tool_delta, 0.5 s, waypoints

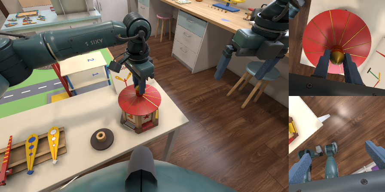R 272 247 314, -1 100 0, 100 1 2, 110. L -19 346 365, 1 100 0, -53 1 85, 27. Base. Camera 1260, 0 73 68, 100 0 0

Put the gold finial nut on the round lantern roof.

R500500500 L501500502500500504510 B500500500
